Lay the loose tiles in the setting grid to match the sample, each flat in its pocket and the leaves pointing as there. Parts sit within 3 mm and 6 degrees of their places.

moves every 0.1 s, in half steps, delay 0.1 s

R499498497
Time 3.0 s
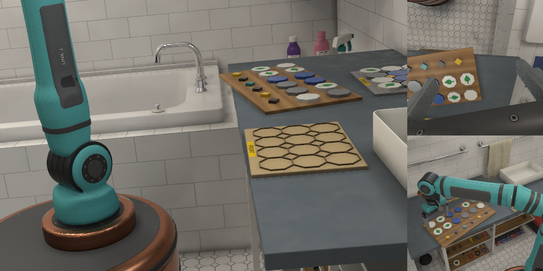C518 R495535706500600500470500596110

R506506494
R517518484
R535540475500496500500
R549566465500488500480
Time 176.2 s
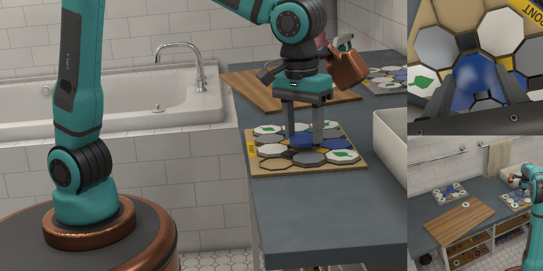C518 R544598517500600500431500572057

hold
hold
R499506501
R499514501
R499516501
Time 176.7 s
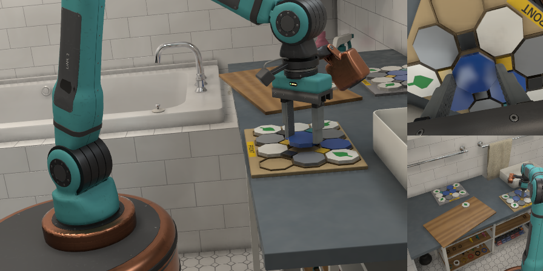C518 R543598517500600500431500572057

R499512501
R499506501
R499502501500500500514
hold
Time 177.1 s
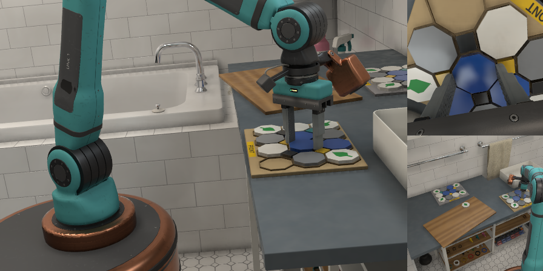C518 R544602517500600500431500572057

hold
hold
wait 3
R499480504
R502462513
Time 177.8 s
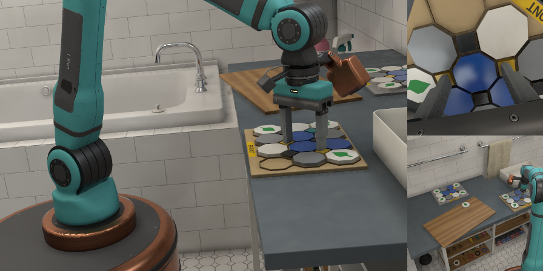C518 R544601517500600500431500572071

R511454544500502500500
R520458577500506500500
R529470605500510500500
R531478616500514500497
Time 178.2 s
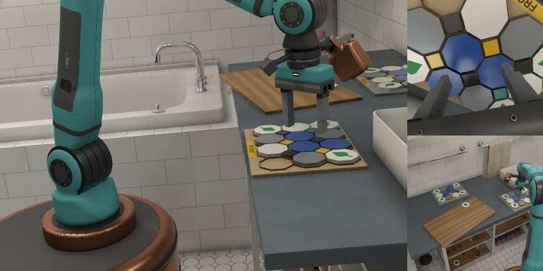C518 R547594529500600500433500574071

R531484620500516500500
R533486621501518498500
R533490620501518498500
R532490621501518498497
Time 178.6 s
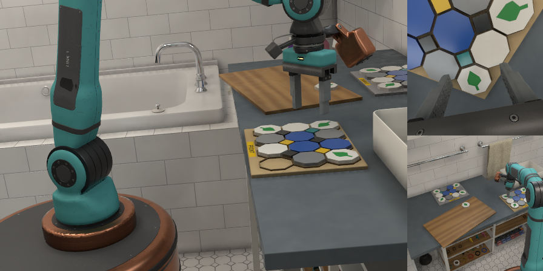C518 R553592550500600500441500581068

R532492622501516498500
R533492622501516498500
R533494622501516498500
R534496621502518501500
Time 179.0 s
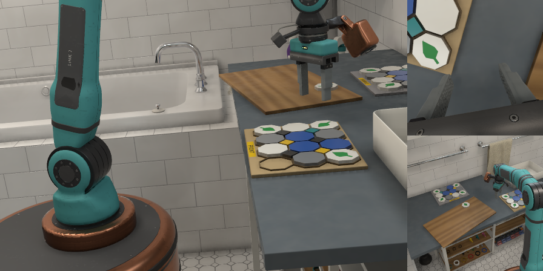C518 R560591572500600499450501587065

R532498620502518501500
R533498620502518501500
R534498620501516498500
R532500621501516498500
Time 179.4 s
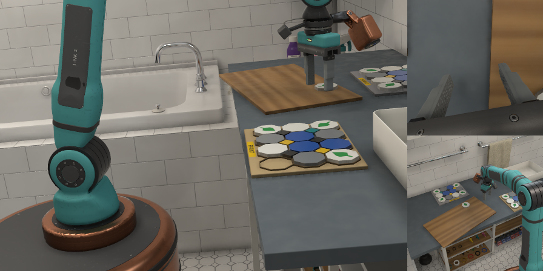C518 R566591594499600500460500592065

R532504621501518498500
R533506621503518499500
R533506619503518499500
R530508611500516500500
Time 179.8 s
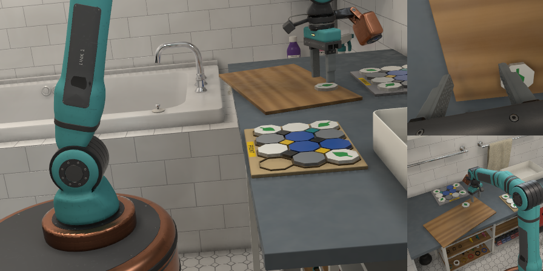C518 R572592616500600500471500596065

R523510591500514500500
R517514567500510500500
R509512537502506499500
R504512517
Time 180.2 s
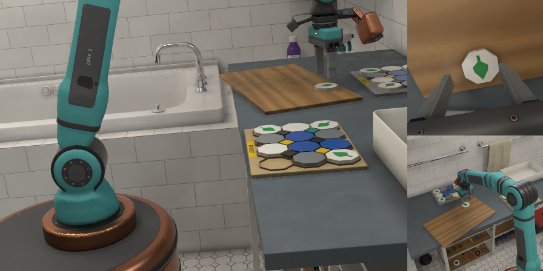C518 R576595629500600500478500597065

hold
hold
hold
hold
R498516502
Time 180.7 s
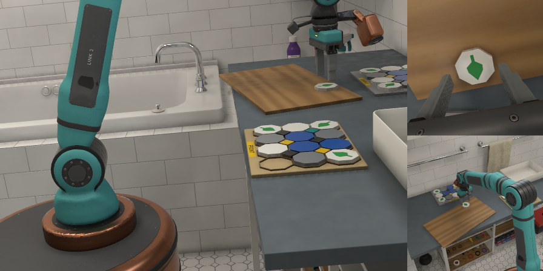C518 R576596630500600500478500598065

R498530502
R498538502
R498528502
R498516502
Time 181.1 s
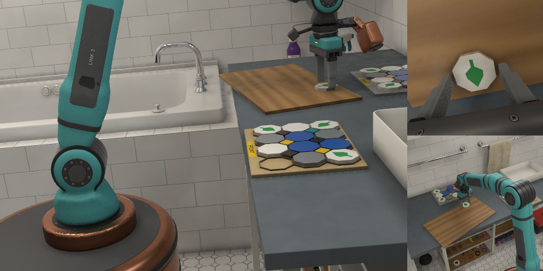C518 R576602630500600500478500598065

R498504500
hold
R498496500500500500460
R498496502500500500460
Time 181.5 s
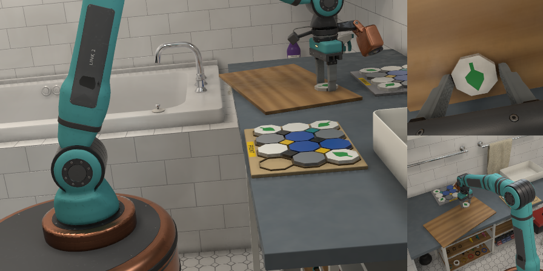C518 R576603630500600500478500598065

R498498502500500500460
R498498500500500500490
R498498500500500500490
R498498500500500500490
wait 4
R498478500
R496462491
